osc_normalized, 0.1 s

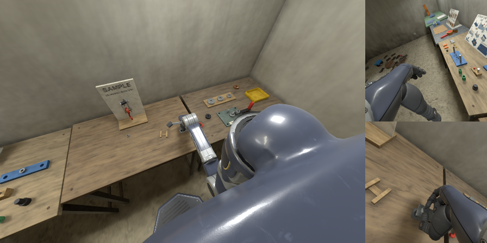R 469 -319 864, -1 1 -100, 91 -41 -1, 5, tips 18 33 106, 18 60 108, 6 44 64, -10 42 57, -21 41 52. L 341 480 1251, 25 8 -97, -3 -100 -9, 96, tips 15 12 123, 21 -106 124, 4 -106 125, -13 -107 122, -28 -104 102. Base. Head -36 53. Camera 92 -43 1543, 49 -36 -80, -59 -81 0

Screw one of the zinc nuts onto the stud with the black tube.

[-0.005, 0.001, 0.000, 0.002, 0.000, -0.264, 1.00, 0.000, 0.000, 0.000, 0.000, 0.000, 0.000, 0.000, 0.000, 0.000, 0.000, 0.000, 0.000, 0.000, 0.000, 0.000, 0.000, 0.000, 0.000, 0.000, 0.000, 0.000, -1.00, 0.000, 0.000, 0.000, 0.000, 0.000, 0.000, 0.000, 0.000, 0.000, 0.000, 0.000, 0.000, 0.000, 0.000, 0.000, 0.000, 0.000, 0.000, 0.000, 0.000]
